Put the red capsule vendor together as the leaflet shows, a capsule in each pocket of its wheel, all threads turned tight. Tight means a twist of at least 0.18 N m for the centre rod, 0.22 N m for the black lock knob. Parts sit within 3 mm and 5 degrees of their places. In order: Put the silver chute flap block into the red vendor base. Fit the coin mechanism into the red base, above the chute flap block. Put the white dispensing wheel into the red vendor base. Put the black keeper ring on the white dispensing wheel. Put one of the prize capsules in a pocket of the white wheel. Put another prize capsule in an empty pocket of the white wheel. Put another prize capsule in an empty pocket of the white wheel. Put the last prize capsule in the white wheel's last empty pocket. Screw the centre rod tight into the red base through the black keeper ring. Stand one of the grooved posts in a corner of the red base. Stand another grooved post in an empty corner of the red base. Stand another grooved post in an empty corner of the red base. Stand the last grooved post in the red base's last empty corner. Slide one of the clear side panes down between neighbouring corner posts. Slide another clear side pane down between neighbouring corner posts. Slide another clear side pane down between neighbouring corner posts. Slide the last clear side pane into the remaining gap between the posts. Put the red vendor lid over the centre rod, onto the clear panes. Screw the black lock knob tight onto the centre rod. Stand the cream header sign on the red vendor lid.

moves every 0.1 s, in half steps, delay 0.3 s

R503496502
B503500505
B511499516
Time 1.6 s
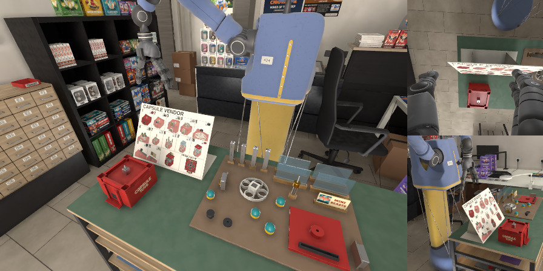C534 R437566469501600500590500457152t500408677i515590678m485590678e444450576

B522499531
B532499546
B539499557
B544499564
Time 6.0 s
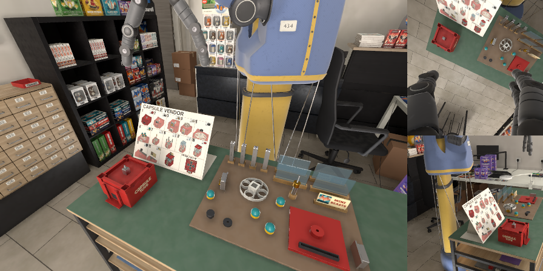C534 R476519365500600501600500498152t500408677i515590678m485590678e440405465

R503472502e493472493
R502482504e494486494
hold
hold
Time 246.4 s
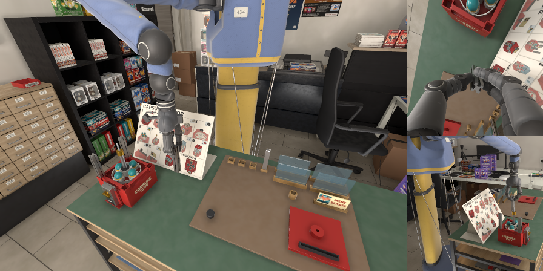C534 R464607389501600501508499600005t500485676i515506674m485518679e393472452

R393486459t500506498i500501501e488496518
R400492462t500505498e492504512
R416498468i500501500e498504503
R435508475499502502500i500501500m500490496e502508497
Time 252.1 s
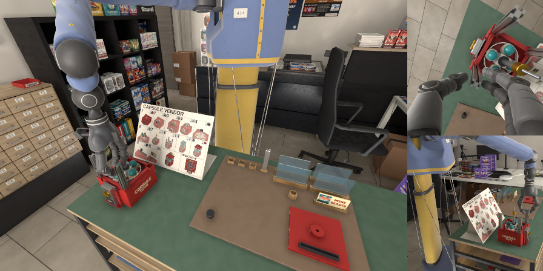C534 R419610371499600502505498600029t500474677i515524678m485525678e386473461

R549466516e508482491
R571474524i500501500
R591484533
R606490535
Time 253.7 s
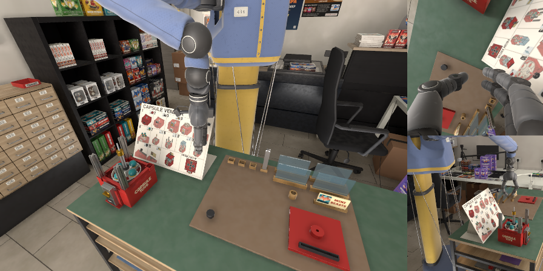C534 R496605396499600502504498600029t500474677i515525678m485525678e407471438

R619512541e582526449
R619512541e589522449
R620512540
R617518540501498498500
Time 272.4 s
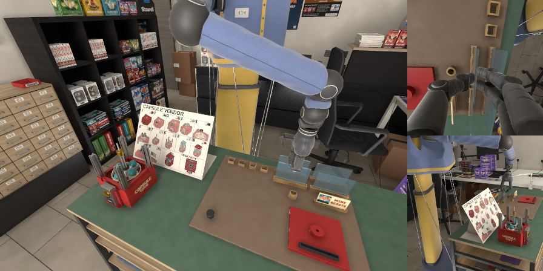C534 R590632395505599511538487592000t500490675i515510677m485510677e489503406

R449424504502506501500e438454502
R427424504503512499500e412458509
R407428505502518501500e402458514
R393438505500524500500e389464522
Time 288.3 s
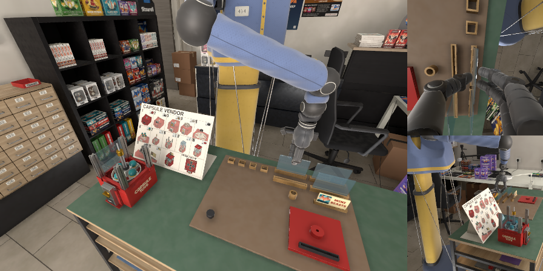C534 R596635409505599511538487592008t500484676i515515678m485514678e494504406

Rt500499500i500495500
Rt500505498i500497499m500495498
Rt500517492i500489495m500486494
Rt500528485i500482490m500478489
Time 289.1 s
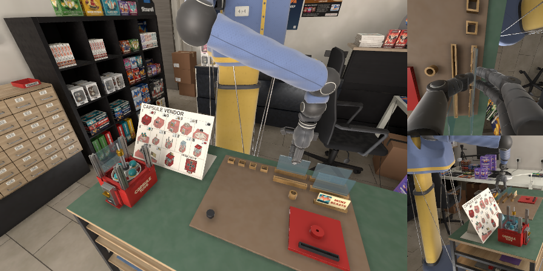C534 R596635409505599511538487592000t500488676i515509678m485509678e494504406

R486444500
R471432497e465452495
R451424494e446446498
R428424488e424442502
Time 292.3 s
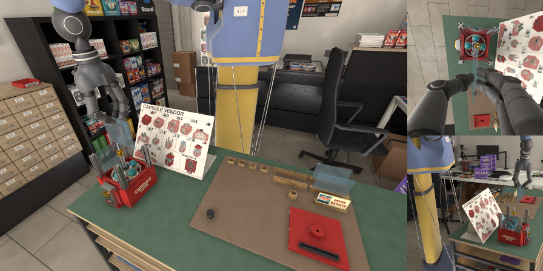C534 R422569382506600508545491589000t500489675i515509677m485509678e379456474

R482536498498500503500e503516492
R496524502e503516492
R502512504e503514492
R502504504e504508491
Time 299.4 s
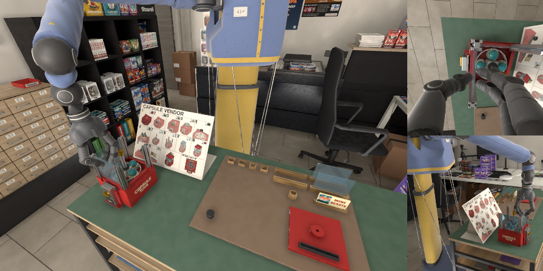C534 R406610380507600505545493589010t500482676i515515677m485515678e379472471

R502486504
R503472502
R508460503
R517454504
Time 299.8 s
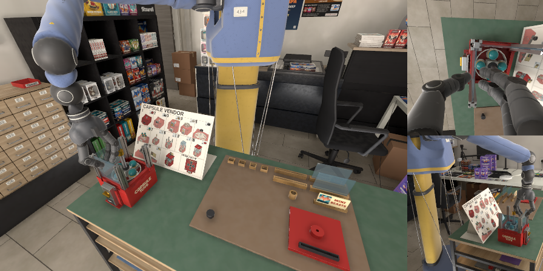C534 R406609380507600505545493589016t500480677i515519678m485518678e379472471

R535450502
R557450502t500498500i500501500m500502500
R583458503t500497500i500503500m500503500e517484475
R604468503t500497500m500503500e525486463
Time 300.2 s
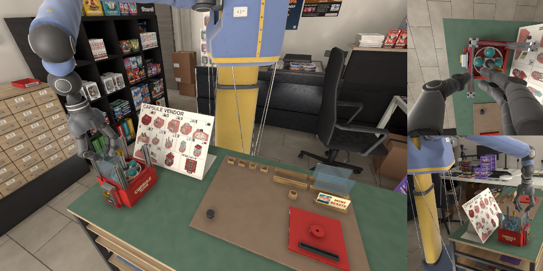C534 R408601380507600504545493589016t500480677i515519678m485518678e378469473

R621480502503498499500e530492455
R628494504e538498446
R629500505
R629504505
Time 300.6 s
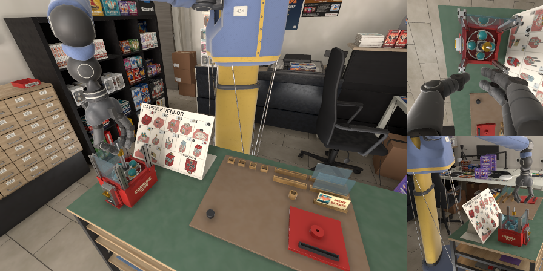C534 R427593380506600504545493589021t500478677i515521678m485521678e380465469

R629508505503498499500
R629510505e557506433
R631512506
R632508504500498500500
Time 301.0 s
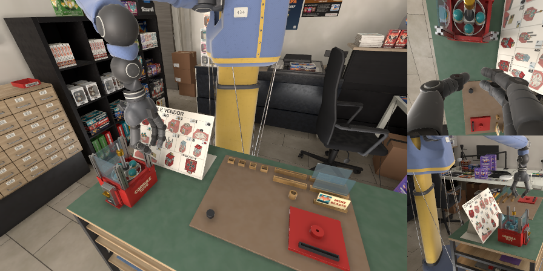C534 R455594380506600506545492589022t500477677i515522678m485521678e389465458

R629510505e567516436
R629510505501498498500e574514436
R629510505501498498500e577516439
R629510505501498498500e583520440
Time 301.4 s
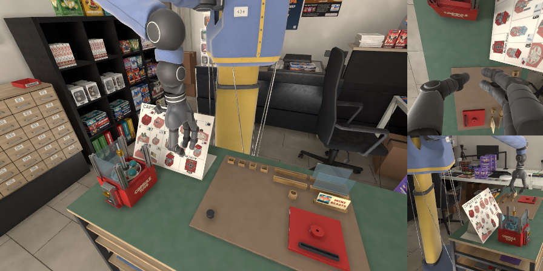C534 R484597381505600507543491590022t500477677i515522678m485521678e403467442

R629508505e590518442
R629508505500498500500
R631510506500498500500
R631512506
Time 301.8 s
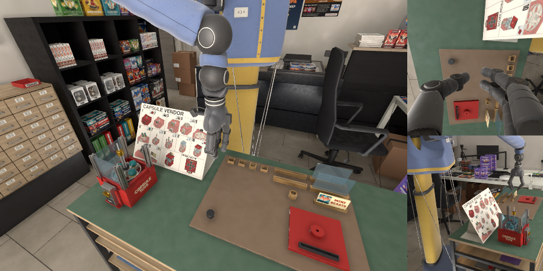C534 R512600381506600508542490590022t500477677i515522678m485521678e421469428

R629508505500498500500e604520457
R629508505
R629508505501498498500
R629510505e614520470
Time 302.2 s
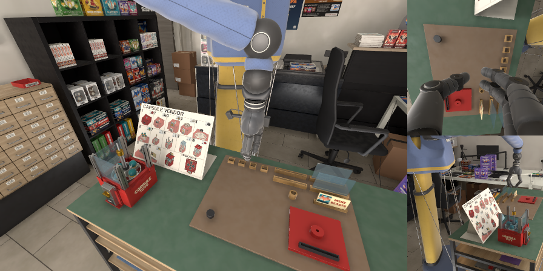C534 R540603382505599509541490591022t500477677i515522678m485521678e442474416

R629512505500500500500
R630512503500498500500
R628518507
R628518504
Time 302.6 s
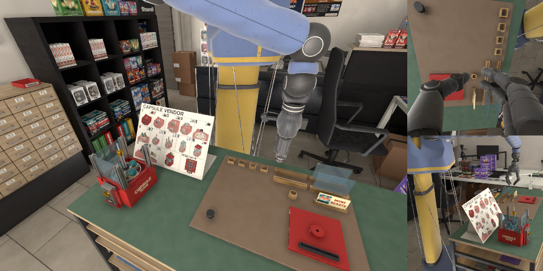C534 R569605382505599511540488591022t500477677i515522678m485521678e467477407

R622526505500500500500e621526499
R616534506
R599542504
R579546505
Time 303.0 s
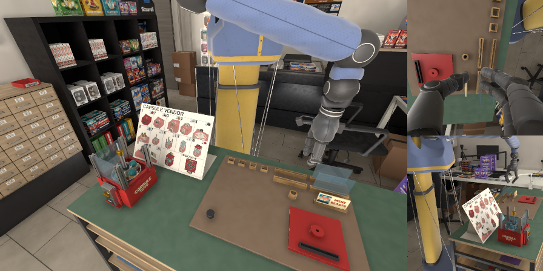C534 R597610382504599512539488591022t500477677i515522678m485521678e494483404

R553546504
R529538503
R512526501
R502518501
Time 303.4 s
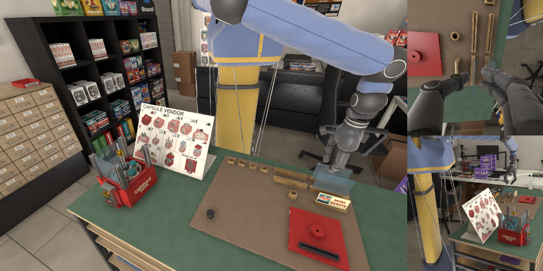C534 R617620383504599512539487591022t500477677i515522678m485521678e517490405

R501508503
R501502503
hold
R502498501
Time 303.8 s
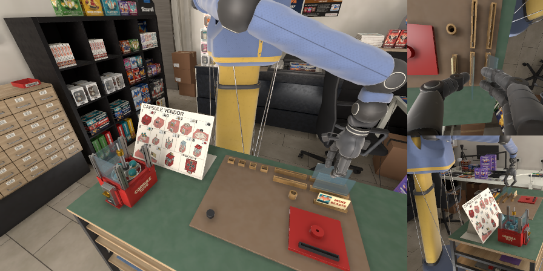C534 R620626382504599512539487591022t500477677i515522678m485521678e522496407

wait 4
R499498502
R499500502
hold
R501498503
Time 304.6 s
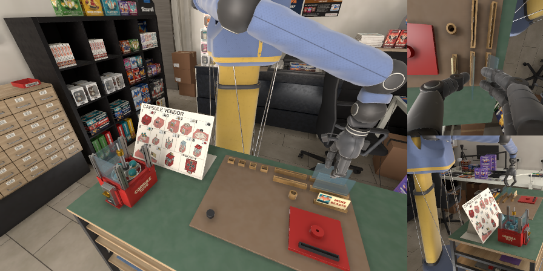C534 R620626382505599512539488591022t500477677i515522678m485521678e522496407

hold
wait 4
R501516503500498500500
R501532503
R501536503
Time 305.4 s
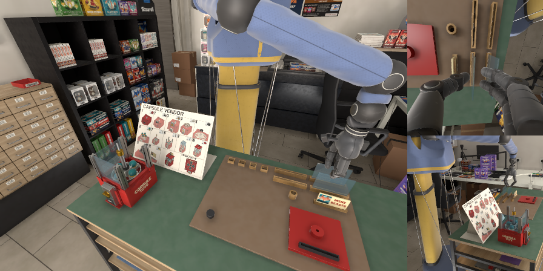C534 R619626382505599512539488591022t500477677i515522678m485521678e522496407

R501528503
R501516503
R499506502t500504500i500495500m500496500
R499502502t500505500m500495500
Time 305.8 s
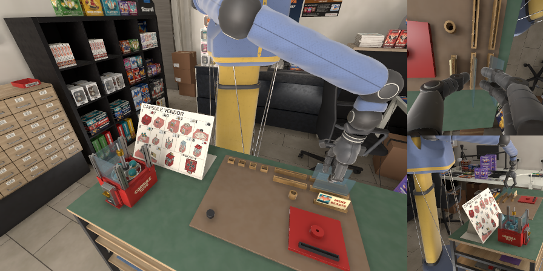C534 R619633382504599512538487591022t500477677i515522678m485521678e523500408

R501500503t500505500i500494500
Rt500505500i500494500m500495500
Rt500505500i500494500m500495500
Rt500505500i500494500m500495500
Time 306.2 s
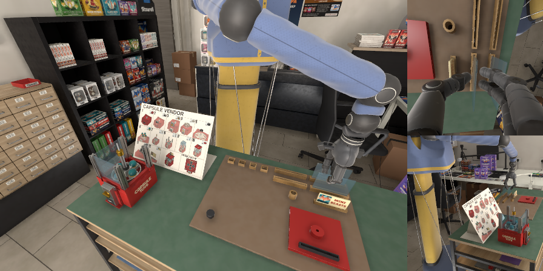C534 R619635382504599512538487591015t500481677i515518678m485518678e524502408

Rt500505500i500494500m500495500
Rt500505500i500494500m500495500
Rt500500499i500499499m500495500
Rt500506497i500494497m500496498
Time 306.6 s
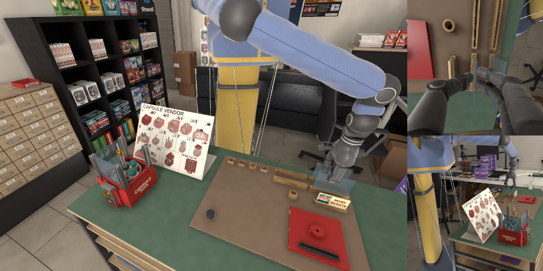C534 R619635382505599512538487591003t500487677i515512679m485513678e524502408

Rt500518491i500485493m500488494
Rt500529484i500478489m500481489
R501494503t500531483i500476488m500478489
R501482503m500478489
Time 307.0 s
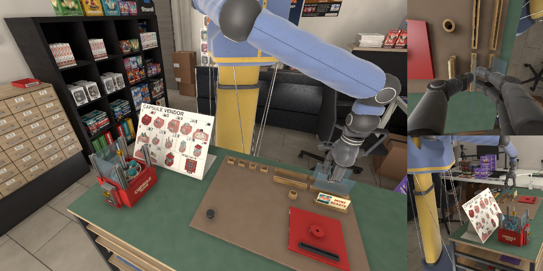C534 R619635382505599512538487591000t500487677i515510678m485510678e524502408

R496468502t500529483
R485458504
R472452505e466466489
R448450509e444462486
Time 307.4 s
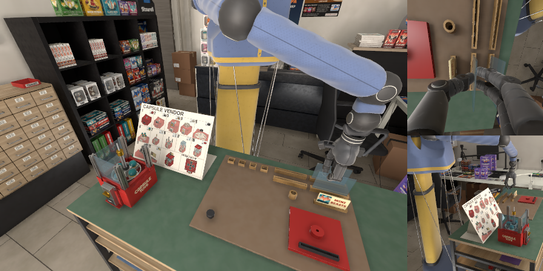C534 R619633382505599512538488591000t500489676i515509678m485509677e523501408

R425450512e420464487
R401452515e400468488
R387456518e386468493
R380460518500502500500e380470499
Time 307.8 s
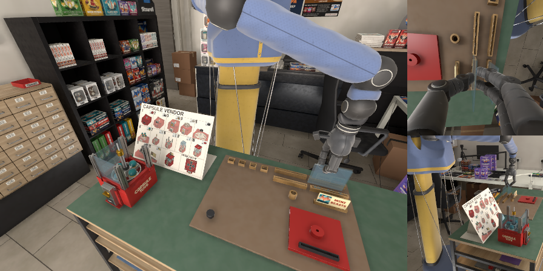C534 R610623384505599511539488592000t500489676i515509678m485509677e514493405

R377464518e379474505
R376466520e378474512
R376466520e382470517
R377464518502502501500
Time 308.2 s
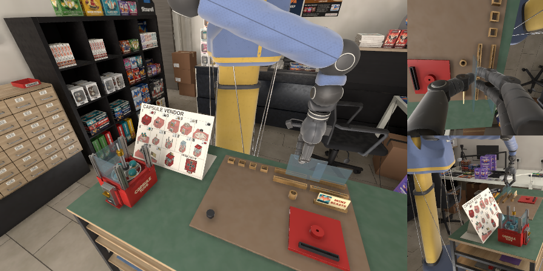C534 R585613387505599510539489591000t500489676i515509678m485509677e489485404

R376468520
R374468519501502503500
R375468517e387468542
R377468518e393470548
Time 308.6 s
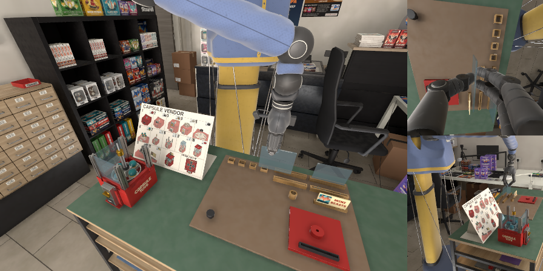C534 R558607391505599510540489591000t500489676i515509678m485509677e461478409

R377466518501502503500e391470555
R376466520e394476561
R377466518e391476569
R377470521500502500500e399478575
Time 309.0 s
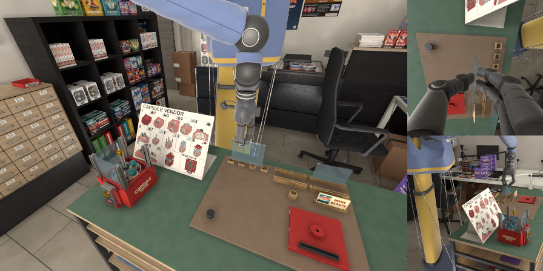C534 R530600395505599509541490591000t500489676i515509678m485509677e435472419

R378464517499502502500
R377464518
R378466520501502503500
R378466520e419488588
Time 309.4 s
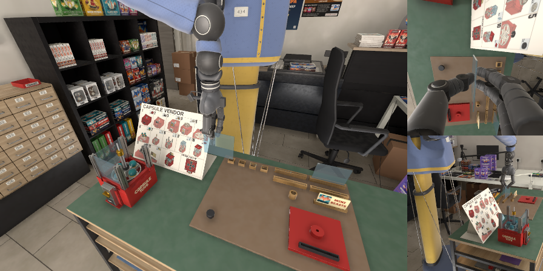C534 R502593400505600508543490590000t500489676i515509678m485509677e412466435

R378466520e424486591
R377466518499502502500e428490596
R377468518e433500597
R377468518501502503500e439502594
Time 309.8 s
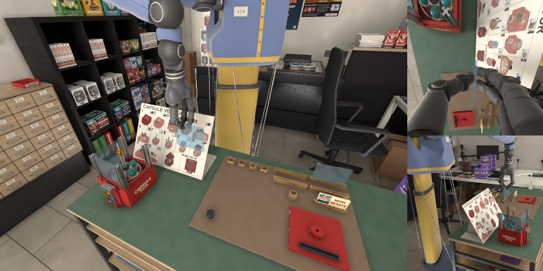C534 R474586404504600508543491590000t500489676i515509678m485509677e392462455

R378470520501502503500e451504587
R381474519e454510587
R388480516e463510576
R402492514
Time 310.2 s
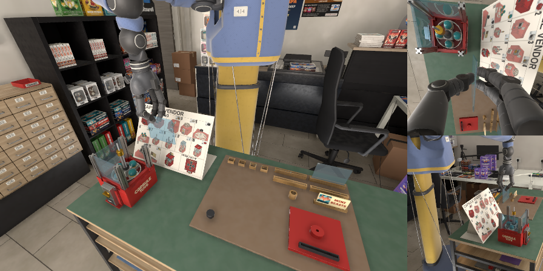C534 R446579408505600507545492589000t500489676i515509678m485509677e377461477

R420502511
R448510509
R471514504
R489514502
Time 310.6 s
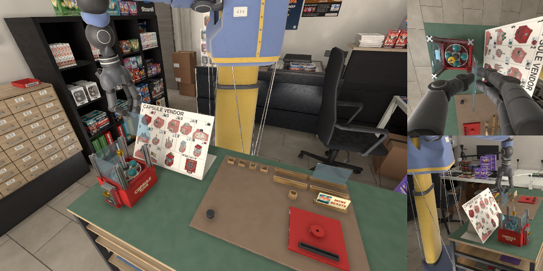C534 R423577411505600507545491589000t500489676i515509678m485509677e368463494

R498510503499502502500
R503504502
hold
hold
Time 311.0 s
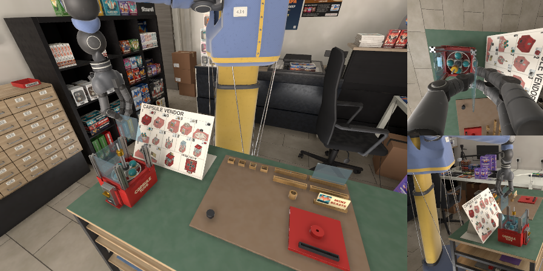C534 R416581412504600507545492589000t500489676i515509678m485509677e367466498

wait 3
R503496502
hold
hold
R503496502
hold
hold
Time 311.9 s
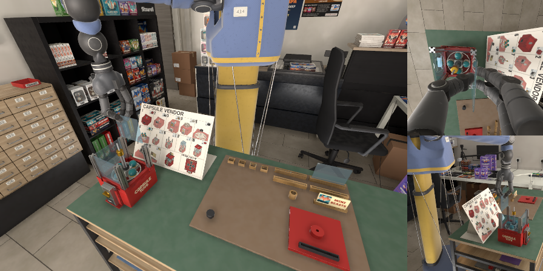C534 R416581412504600507546492589000t500489676i515509678m485509677e366466499

R503498502
R505502503501500503500
R505506503502500504500
R503506502
R503508502
R502508504
R502508504
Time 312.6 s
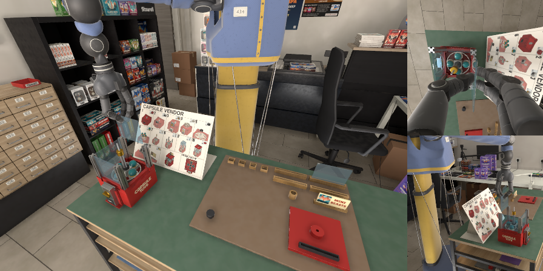C534 R417582412502600508546492589000t500489676i515509678m485509677e367466497

R503506502
hold
hold
R503500502
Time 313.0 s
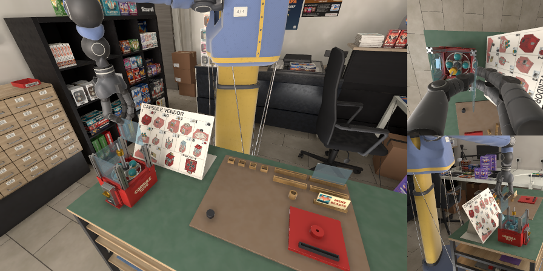C534 R417585412502600508546492588000t500489676i515509678m485509677e367467496

R503520502e502502494
R502542501e504506486
R502554501
R502558504t500528484m500477488
